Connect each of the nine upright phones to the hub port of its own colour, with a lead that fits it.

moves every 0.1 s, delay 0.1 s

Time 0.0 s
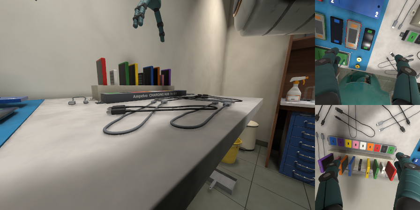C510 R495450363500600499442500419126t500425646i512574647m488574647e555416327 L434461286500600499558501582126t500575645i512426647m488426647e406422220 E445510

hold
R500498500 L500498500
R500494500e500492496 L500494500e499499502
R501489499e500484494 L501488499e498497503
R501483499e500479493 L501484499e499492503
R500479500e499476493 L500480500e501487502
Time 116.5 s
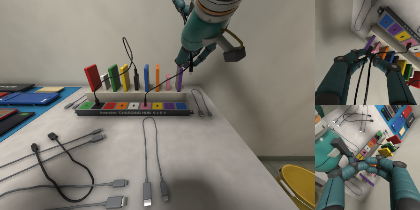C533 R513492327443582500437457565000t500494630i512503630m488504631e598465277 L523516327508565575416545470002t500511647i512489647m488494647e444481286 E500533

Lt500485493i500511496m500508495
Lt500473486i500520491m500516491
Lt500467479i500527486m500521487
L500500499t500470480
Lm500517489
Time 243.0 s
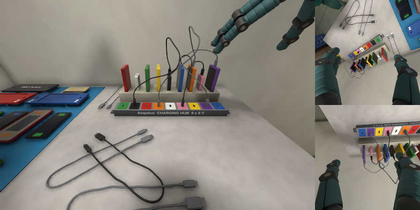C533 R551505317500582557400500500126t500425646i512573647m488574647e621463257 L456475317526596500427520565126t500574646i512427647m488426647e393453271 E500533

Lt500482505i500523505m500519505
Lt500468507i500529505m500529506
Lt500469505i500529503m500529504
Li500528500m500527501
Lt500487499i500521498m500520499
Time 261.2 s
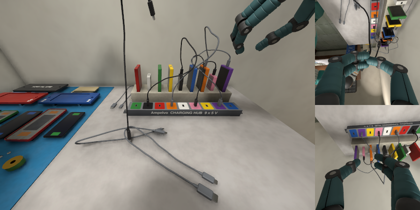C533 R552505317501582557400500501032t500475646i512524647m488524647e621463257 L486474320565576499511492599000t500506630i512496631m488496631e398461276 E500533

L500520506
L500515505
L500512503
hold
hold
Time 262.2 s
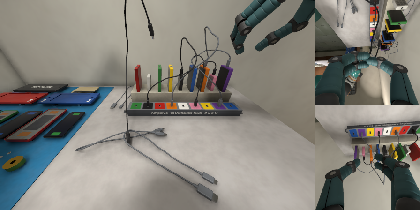C533 R552505317501582557400500501032t500475646i512524647m488524647e621463257 L486483323565576499511492599000t500506630i512496631m488496631e398466275 E500533

hold
hold
hold
hold
hold
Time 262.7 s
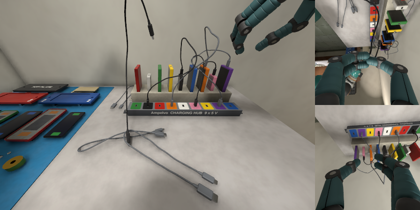C533 R552505317501582557400500501032t500475646i512524647m488524647e621463257 L486483323565576499511492599000t500506630i512496631m488496631e398466275 E500533

L500502500
L500506501
L500511502
L500514502
L500515502
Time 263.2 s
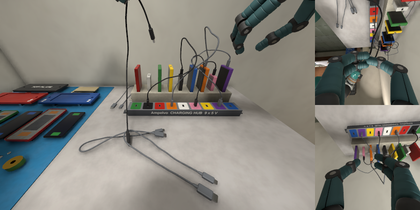C533 R552505317501582557400500501032t500475646i512524647m488524647e621463257 L486486323565576499511492599000t500506630i512496631m488496631e398467275 E500533

L500514502
L500511502
L500507501
L500504500
hold
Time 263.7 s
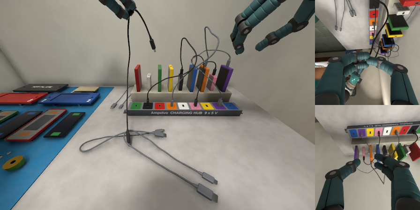C533 R552505317501582557400500501032t500475646i512524647m488524647e621463257 L486492324565576499511492599000t500506630i512496631m488496631e397471275 E500533

hold
hold
hold
hold
hold
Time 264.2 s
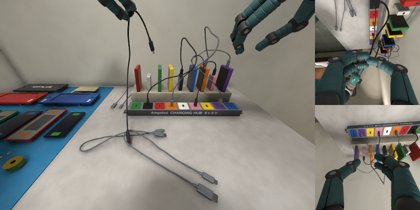C533 R552505317501582557400500501032t500475646i512524647m488524647e621463257 L486492324565576499511492599000t500506630i512496631m488496631e397471275 E500533

hold
L503499496
L506499490
L511499482
L516498476
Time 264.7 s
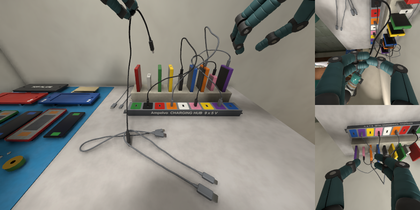C533 R552505317501582557400500501032t500475646i512524647m488524647e621463257 L488492321565576499511492599000t500506630i512496631m488496631e397471275 E500533

L519498473e498495500
L521498472
L523500473
L526500475500500500500
L528501478
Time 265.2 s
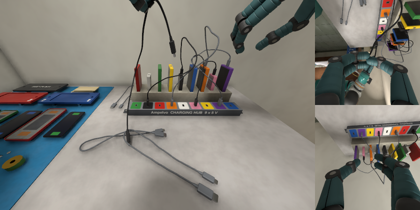C533 R552505317501582557400500501032t500475646i512524647m488524647e621463257 L499491307564576499510492599000t500506630i512496631m488496631e397470275 E500533

L530502480
L531504482
L532504484
L531504485
L529503487
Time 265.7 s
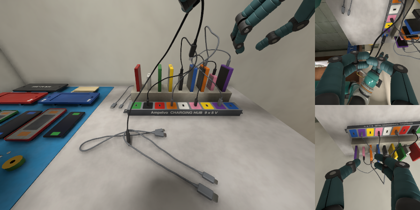C533 R552505317501582557400500501032t500475646i512524647m488524647e621463257 L515493296564577499510492599000t500506630i512496631m488496631e406469280 E500533

L522502490
L514502494e510496503
L506501497
hold
hold
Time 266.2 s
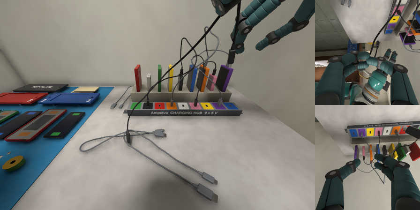C533 R552505317501582557400500501032t500475646i512524647m488524647e621463257 L523494292564577499510492599000t500506630i512496631m488496631e414468283 E500533

hold
hold
hold
hold
hold
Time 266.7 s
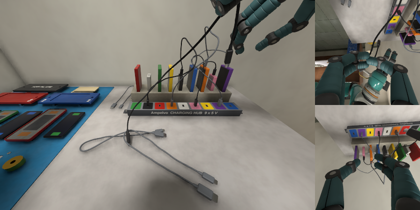C533 R552505317501582557400500501032t500475646i512524647m488524647e621463257 L523494293564577499510492599000t500506630i512496631m488496631e414468283 E500533

R504500500 L503498500
R509500500 L507496500
R516500500 L512492499
R521500499 L515489499
R525500499 L517487500
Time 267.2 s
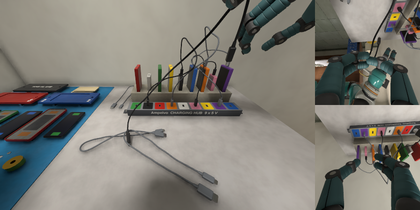C533 R557505317501582557400500501032t500475646i512524647m488524647e624463254 L527492292564577499510492599000t500506630i512496631m488496631e417467284 E500533

R526500500 L517486500
R525500500 L516485500
R523500500 L514483501
R518500500 L512482502
R512500500 L510481503
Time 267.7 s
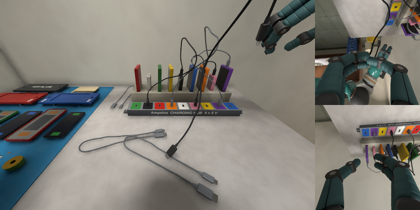C533 R570505317501582557400500501032t500475646i512524647m488524647e631459242 L535484293564577499510492599000t500506630i512496631m488496631e426462286 E500533

L507481504
L505481504
R500500500 L504485503
L502491502
L501495501
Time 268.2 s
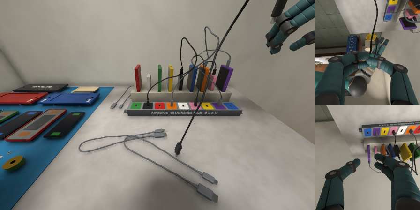C533 R572505317501582557400500501032t500475646i512524647m488524647e632458239 L539475295564577500510492599000t500506630i512496631m488496631e431456286 E500533

hold
hold
hold
hold
hold
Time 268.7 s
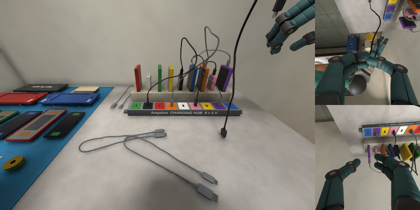C533 R572505317501582557400500501032t500475646i512524647m488524647e632458239 L539474295564577500510492599000t500506630i512496631m488496631e432456286 E500533

hold
hold
hold
hold
hold
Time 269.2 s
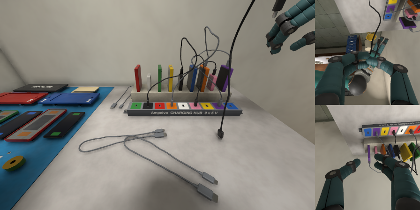C533 R572505317501582557400500501032t500475646i512524647m488524647e632458239 L539474295564577500510492599000t500506630i512496631m488496631e432456286 E500533

hold
hold
L497498501
L493496502
L488495506
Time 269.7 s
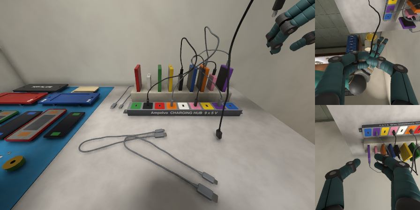C533 R572505317501582557400500501032t500475646i512524647m488524647e632458239 L538473295564577500510492599000t500506630i512496631m488496631e431456286 E500533

L485494511
L482494519
L481494524
L482496529e492499499
L484497531e495499499
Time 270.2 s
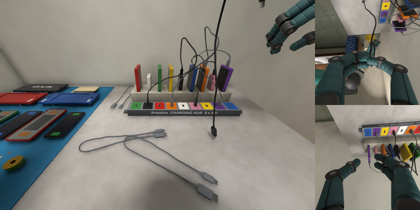C533 R572505317501582557400500501032t500475646i512524647m488524647e632458239 L529470304564577499510492599000t500506630i512496631m488496631e426456286 E500533

L487498528e499500500
L491498523500500500500e502500500
L494499518e503499500
R499501500 L496496513
R492504499502500500500 L498492509
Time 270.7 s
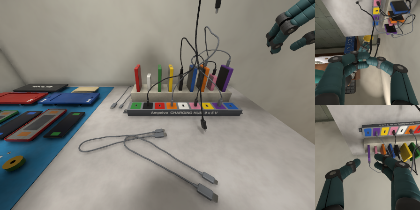C533 R572505317501582557400500501032t500475646i512524647m488524647e632458239 L524469317564577499510492599000t500506630i512496631m488496631e426456285 E500533

R483507498504500500500 L500488508
R470512497507500500500 L500486507
R459517496510500500500 L500485507
R451520494512500500500 L500485507
R448519494513500500500 L500485507
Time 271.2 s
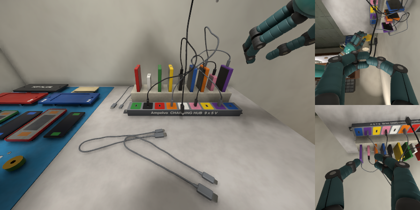C533 R557511316501574567400500501032t500475646i512524647m488524647e628465248 L524462321564577499510492599000t500506630i512496631m488496631e429452285 E500533

R447519494514500500500 L500485507
R447520495514500500500e454541539 L500485507
R449519495513500500500 L500486507
R453517495512500500500 L500487507
R464513496509500500500 L500490505
